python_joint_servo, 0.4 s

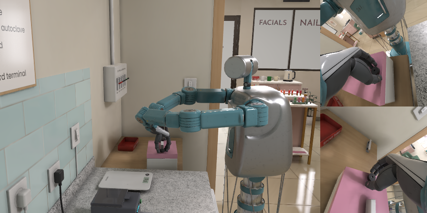R joints 99 -2 -104 57 92 -116 165, 511 -89 981, -1 0 -100, -33 -94 0, 32, tips 15 24 125, 21 70 125, 4 70 126. L joints 94 20 -93 62 126 -91 -99, 491 95 981, 0 0 -100, 76 65 0, 32, tips 15 -23 124, 21 -70 125, 4 -70 125. Torso joints 319. Base. Camera 369 1535 1508, 9 -98 -20, -100 -10 1
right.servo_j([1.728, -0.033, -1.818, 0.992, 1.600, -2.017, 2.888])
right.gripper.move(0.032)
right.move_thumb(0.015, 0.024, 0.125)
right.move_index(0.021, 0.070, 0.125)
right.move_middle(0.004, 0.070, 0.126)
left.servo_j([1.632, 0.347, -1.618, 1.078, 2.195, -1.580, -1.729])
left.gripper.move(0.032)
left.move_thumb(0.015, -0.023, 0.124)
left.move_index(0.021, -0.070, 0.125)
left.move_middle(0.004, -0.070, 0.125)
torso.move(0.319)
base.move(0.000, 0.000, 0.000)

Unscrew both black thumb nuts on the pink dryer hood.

right.servo_j([1.729, -0.033, -1.818, 0.992, 1.600, -2.016, 2.886])
right.gripper.move(0.006)
right.move_thumb(0.015, 0.032, 0.124)
right.move_index(0.021, 0.061, 0.125)
right.move_middle(0.004, 0.063, 0.125)
left.servo_j([1.633, 0.347, -1.618, 1.079, 2.195, -1.579, -1.728])
left.gripper.move(0.018)
left.move_thumb(0.016, -0.032, 0.123)
left.move_index(0.021, -0.061, 0.124)
left.move_middle(0.004, -0.062, 0.124)
